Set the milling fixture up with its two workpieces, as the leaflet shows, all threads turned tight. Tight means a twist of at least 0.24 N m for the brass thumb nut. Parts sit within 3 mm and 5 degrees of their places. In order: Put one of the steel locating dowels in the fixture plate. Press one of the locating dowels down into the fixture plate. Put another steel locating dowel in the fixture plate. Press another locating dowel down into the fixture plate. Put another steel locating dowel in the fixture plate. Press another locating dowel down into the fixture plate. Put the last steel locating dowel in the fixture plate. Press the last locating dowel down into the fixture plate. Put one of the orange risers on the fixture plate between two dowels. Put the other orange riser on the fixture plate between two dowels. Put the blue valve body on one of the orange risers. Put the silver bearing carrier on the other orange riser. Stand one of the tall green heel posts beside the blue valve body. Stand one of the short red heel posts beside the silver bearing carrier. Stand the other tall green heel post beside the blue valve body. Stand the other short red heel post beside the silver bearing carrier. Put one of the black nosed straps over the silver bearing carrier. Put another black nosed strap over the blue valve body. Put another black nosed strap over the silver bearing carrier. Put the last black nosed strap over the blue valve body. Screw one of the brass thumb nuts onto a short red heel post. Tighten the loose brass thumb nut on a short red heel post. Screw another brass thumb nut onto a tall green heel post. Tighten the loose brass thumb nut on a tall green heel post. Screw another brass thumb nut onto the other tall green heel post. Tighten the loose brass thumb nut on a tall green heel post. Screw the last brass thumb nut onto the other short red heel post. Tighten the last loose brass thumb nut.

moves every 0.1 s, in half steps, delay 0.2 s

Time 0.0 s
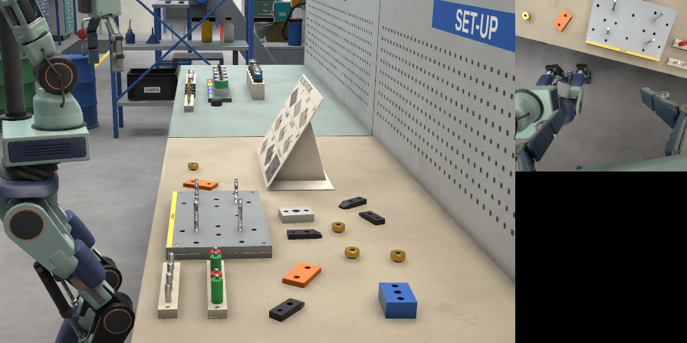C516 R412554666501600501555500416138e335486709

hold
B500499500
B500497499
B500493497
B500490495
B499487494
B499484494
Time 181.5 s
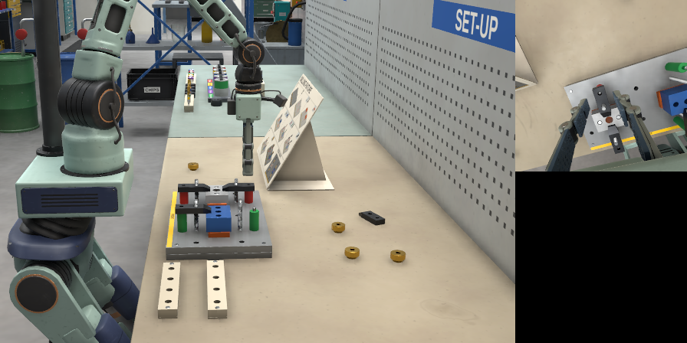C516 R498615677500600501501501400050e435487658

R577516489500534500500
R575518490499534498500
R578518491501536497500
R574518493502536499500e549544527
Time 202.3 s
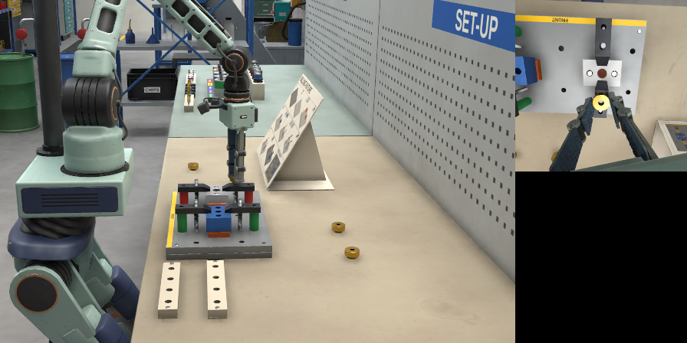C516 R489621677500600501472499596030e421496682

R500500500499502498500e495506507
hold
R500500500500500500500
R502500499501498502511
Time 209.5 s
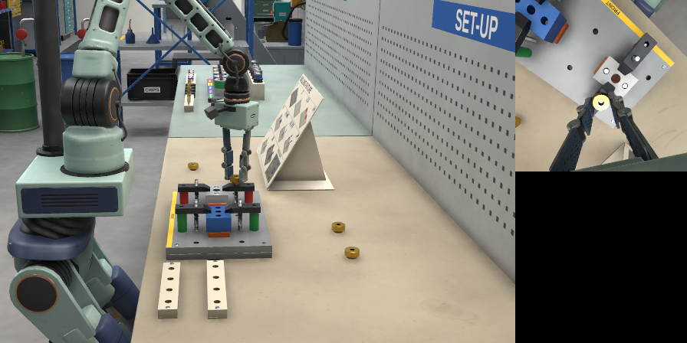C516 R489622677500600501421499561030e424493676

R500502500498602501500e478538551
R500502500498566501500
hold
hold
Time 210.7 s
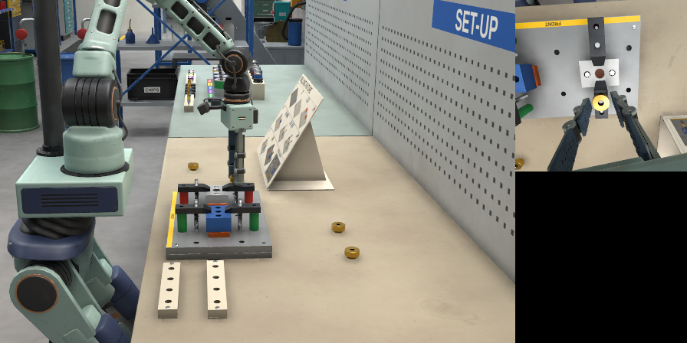C516 R489622677500600501464499593041e421497682

R500500500502390499500
R500500500501388497500
R500500500499392498500e516486468
R497500499500390500500
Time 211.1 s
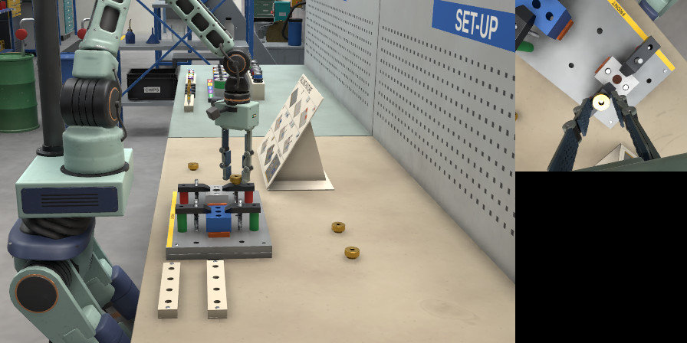C516 R489622677500600501407499537041e426491673

R500500500500390500500
R500500500500392500500
R500500500500392500500
R500500500500392500500
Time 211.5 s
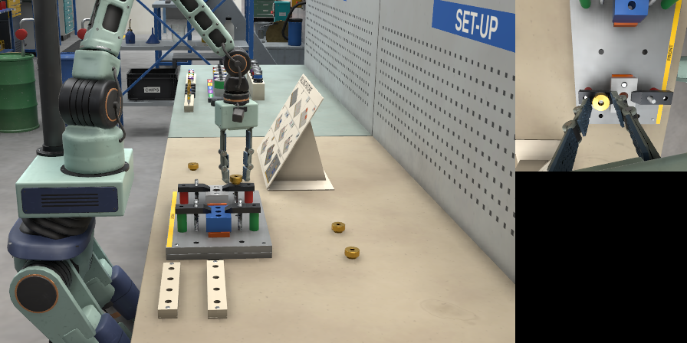C516 R489622677500600500410500456041e429488665

R500498500502390499500e512494479
R500500500500392500500
R500500500500390500500
R500500500500390500500
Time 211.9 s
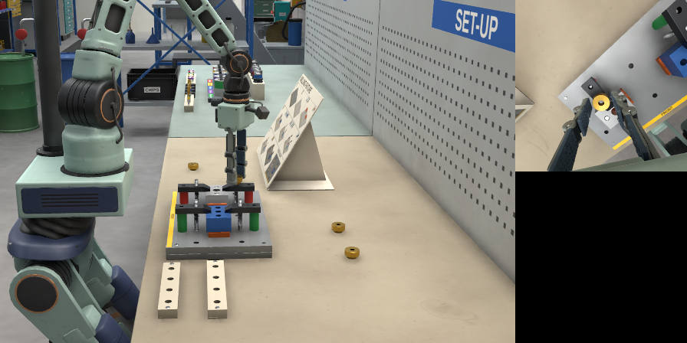C516 R489622677500600501472501404041e432486659

R500500500500390500500
R500500500500392500500
R500500500500392500500
R500500500500390500500
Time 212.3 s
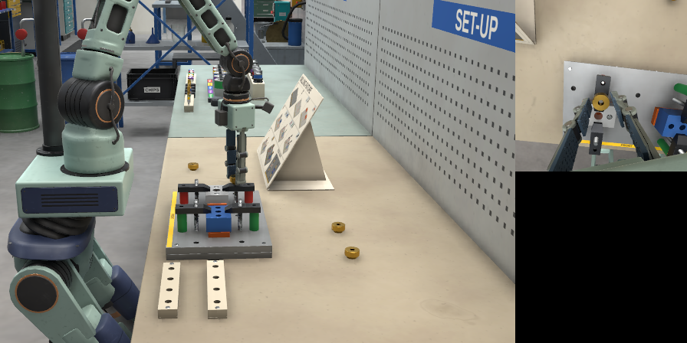C516 R489622677500600501553500415041e435485655

R500500500500390500500
R500500500500390500500e505500488
R500500500500390500500
R500500500500390500500
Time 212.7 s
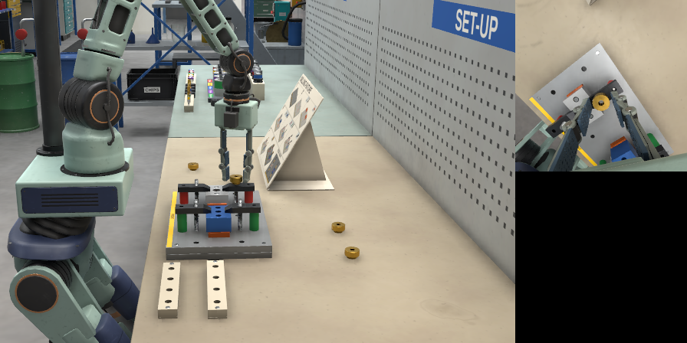C516 R489622677500600500598500482041e438485650

R500500500500388500500
R500500500502392499500
R500500500502392499500
R499500498500388500500
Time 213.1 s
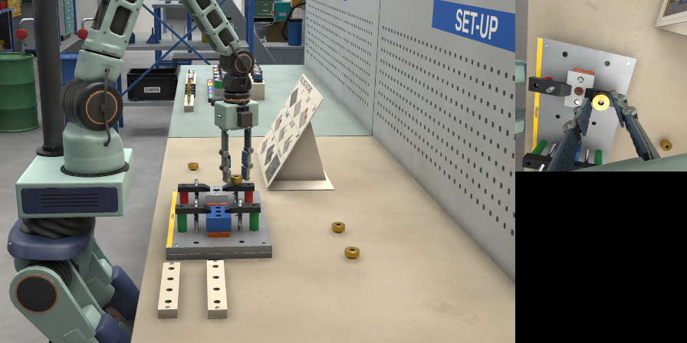C516 R489622677500600500579500561041e440485647

R500500500500396500500
R500500500500438500500
R500500500500478500500
hold
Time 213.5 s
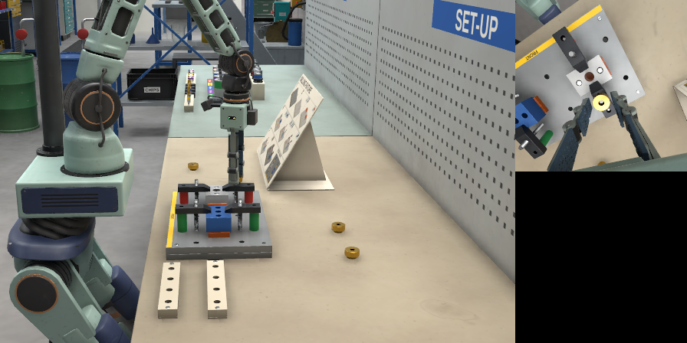C516 R489622677500600501510499599041e442485644

hold
R500500500500512500485
R500500500500528500500
R500500500500552500500
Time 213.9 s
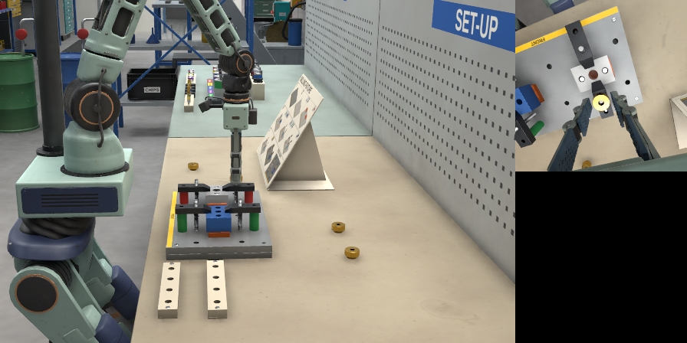C516 R489622677500600501500499600041e442485643

R500502500500574500500e490500516
R500502500500592500500
R500502500500606500500
R500502500500610500494
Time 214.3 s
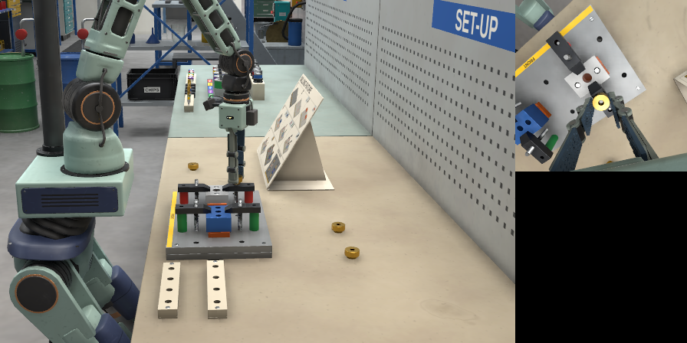C516 R489622677500600501536499593031e441485645

R500502500500610500500
R500502500500612500500
R500502500501612502500
R500502500501610502500e490502520
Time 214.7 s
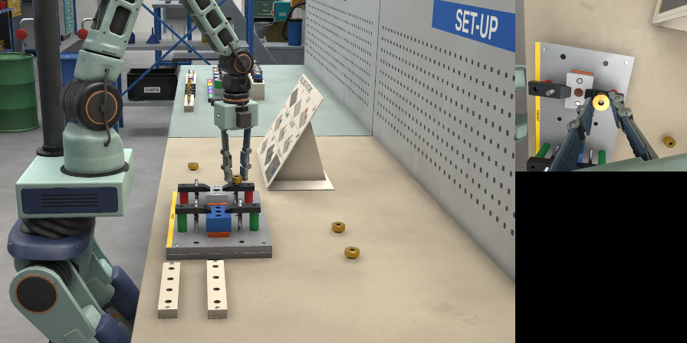C516 R489622677500600501593499538031e439485648

R500502500500608500500
R500502500498610501500
R500502500499610503500
R500502500501612502500
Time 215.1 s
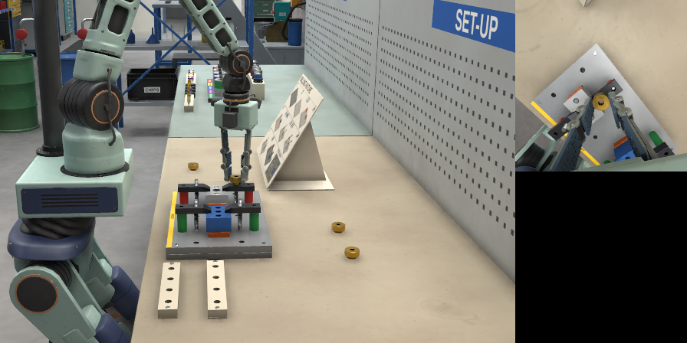C516 R489622677501600501590500456031e436485652

R500502500500610500500
R500502500500608500500e485504525
R500502500500608500500
R500502500500610500500
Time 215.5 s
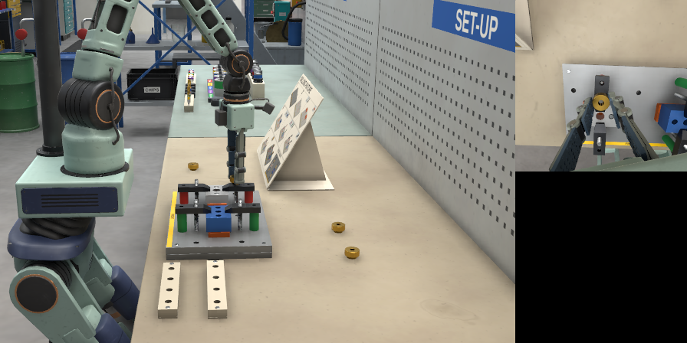C516 R489622677500600501527501404031e435486656

R499502498500610500500
R500502500499612503500
R499502498501610502500
R497502499500610500500e481510534
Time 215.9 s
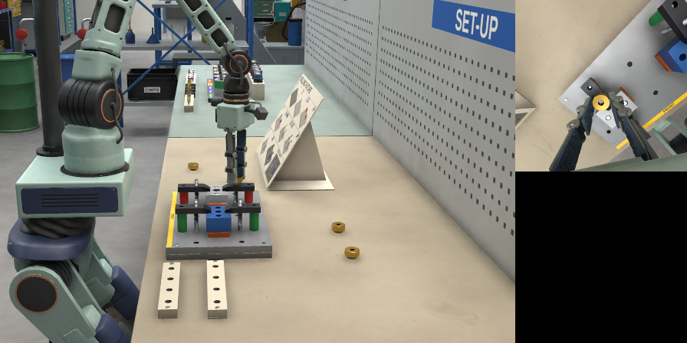C516 R489622677500600501448501415031e432487661

R497502499498610501500
R497502499498612501500
R497502499498610501500
R497502499499608503500
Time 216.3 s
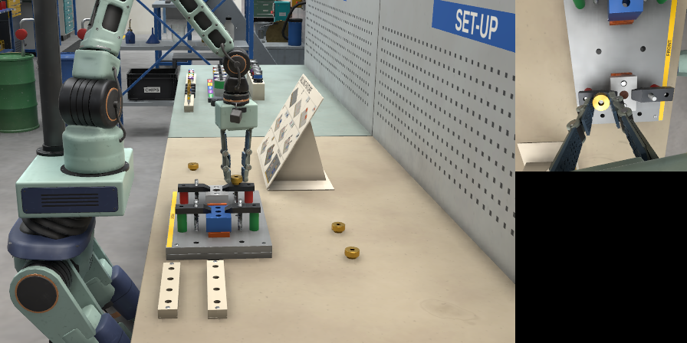C516 R489622677500600501402501482031e428489667

R499502498499610503500
R497502499499612503500e476530552
R497502499498612501500
R497502499498610501500
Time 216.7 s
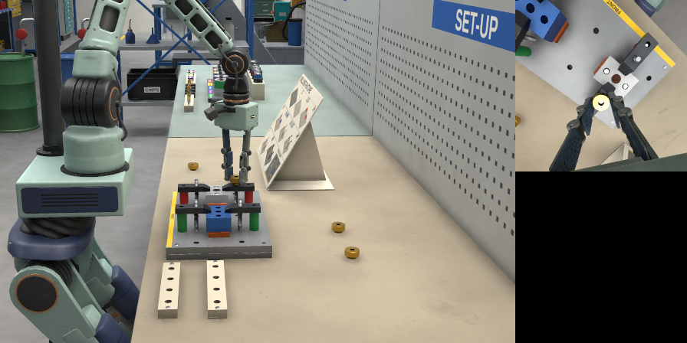C516 R489622677500600501420500560031e424493675

R499502498499604503500
R499502498499566503500
hold
hold
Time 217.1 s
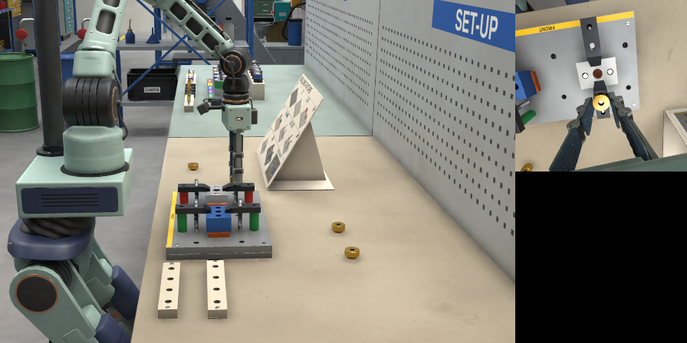C516 R489622677500600501489499599031e419499686

hold
R497502499498488501510
R497502499498474501500
R500500500500450500500
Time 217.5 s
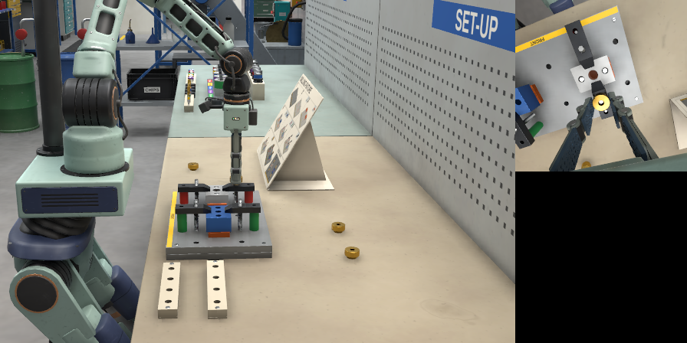C516 R489622677500600501500499600031e419501687

R502498499502426499500
R502500499502406499500
R500500500499394498500
R501500502499390498500
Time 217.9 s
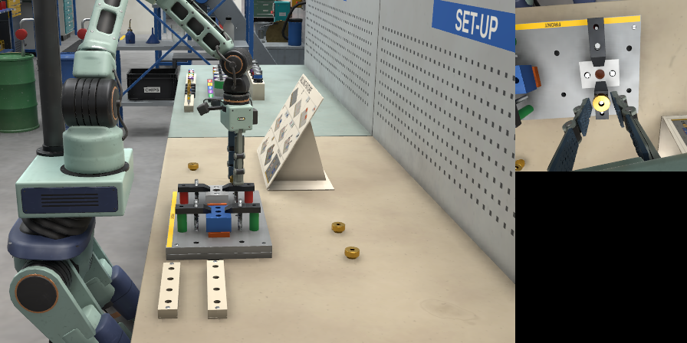C516 R489622677500600501464499593041e421497683

R499500503500390500500
R500498500500390500500e520482464
R500498500502390499500
R500500500502390499500
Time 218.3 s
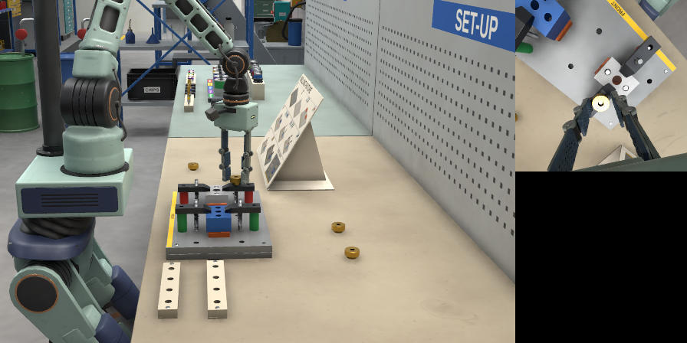C516 R489623677500600500408500538041e425492673

R500500500500390500500
R500500500500392500500
R500500500500392500500
R500500500500390500500e512494479
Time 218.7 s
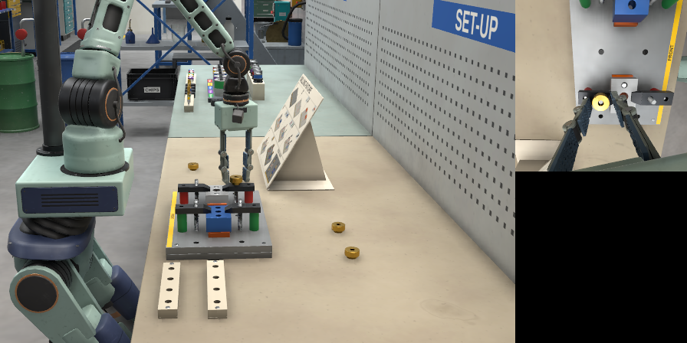C516 R489622677500600501406501466041e430488665

R501500502500390500500
R500500500500392500500
R501500497500392500500
R499500498500390500500
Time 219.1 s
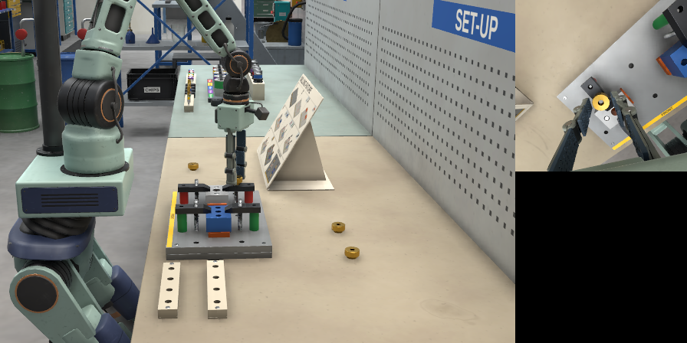C516 R489622677500600500472501404041e433487660

R500500500500388500500
R500500500500390500500
R501500502500392500500
R500500500500392500500e506498486
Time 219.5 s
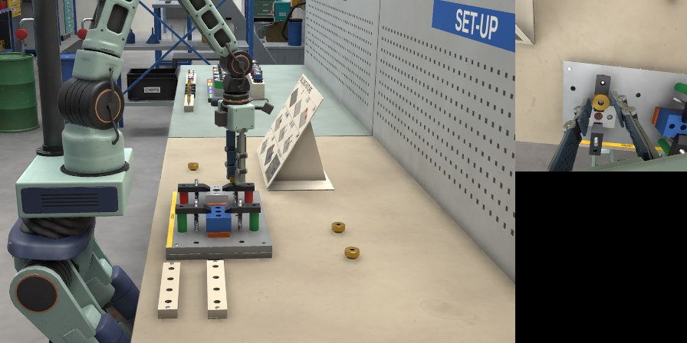C516 R489623677500600500553500415041e436486654

R500498500500392500500
R500500500500388500500
R500500500500390500500
R500500500500392500500
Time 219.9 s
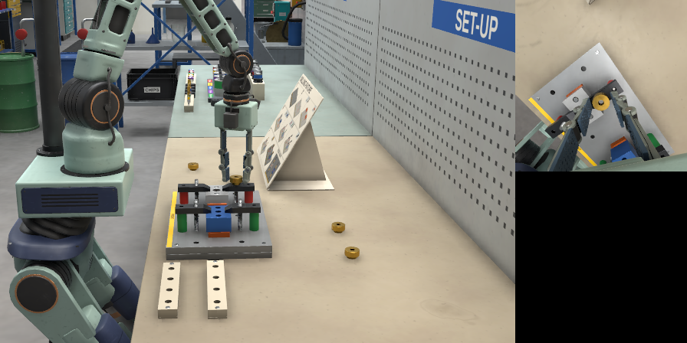C516 R489622677500600500598500481041e438485651

R500500500500390500500
R500500500500392500500
R500500500500390500500e507500488
R500500500500390500500
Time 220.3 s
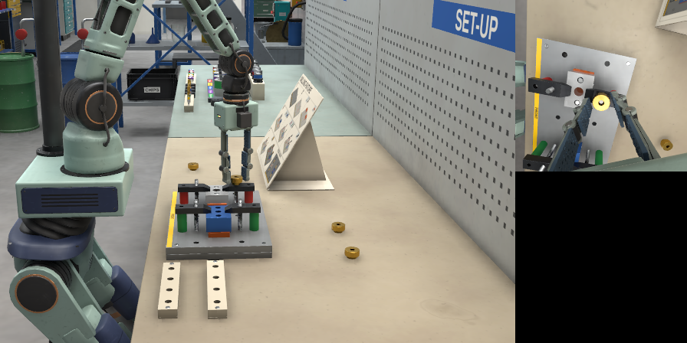C516 R489622677500600500586500552041e440485647

R500500500500396500500
R500500500500438500500
R500500500500478500500
hold
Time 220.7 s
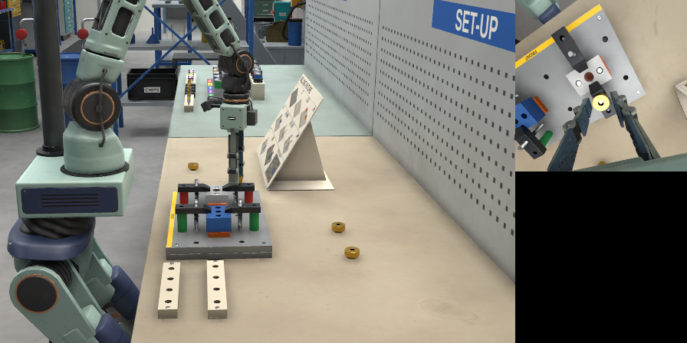C516 R489622677500600500510500599041e442485644

hold
R500500500500512500485
R500500500500528500500
R500500500500550500500
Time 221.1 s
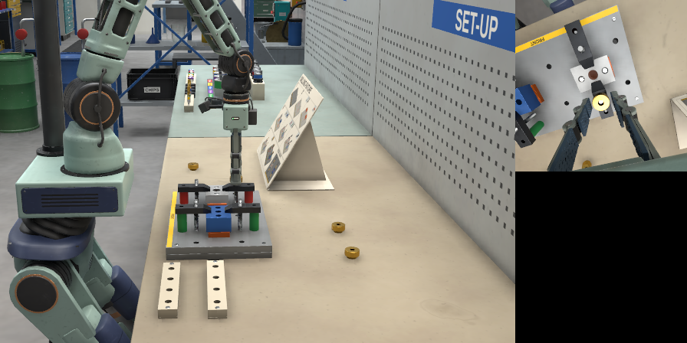C516 R489622677500600500501500600041e442485644

R500500500500574500500
R500500500500592500500
R500500500500604500494e487500520
R500500500500610500500
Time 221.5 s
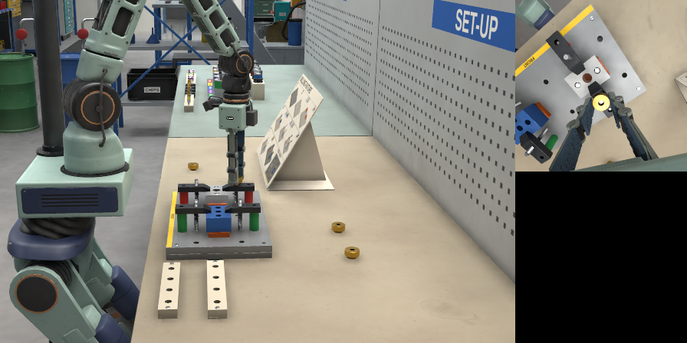C516 R489622677500600500537500593031e442485645

R500500500500612500500
R500500500500610500500
R500500500500610500500
R500500500500610500500
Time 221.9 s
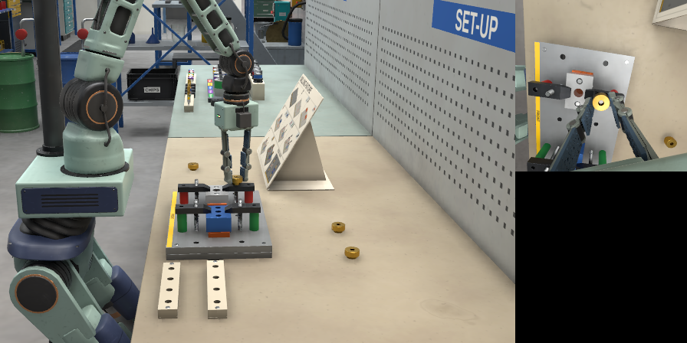C516 R489622677500600500593500538031e439485649

R500500500500612500500
R498500501500612500500e486502522
R498500501500610500500
R498500501500610500500
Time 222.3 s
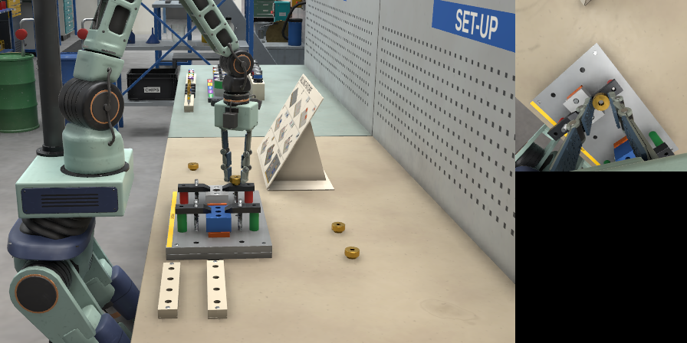C516 R489622677500600500594500466031e437485652

R498500501501610502500
R498500501501610502500
R498500501500608500500e485504525
R498500501500610500500
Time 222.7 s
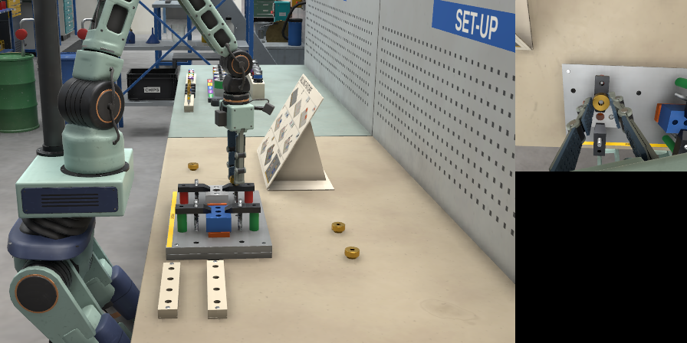C516 R489622677500600501527500404031e435486656

R498500501500610500500
R498500501501610502500
R498500501501610502500
R498500501500610500500e481512534
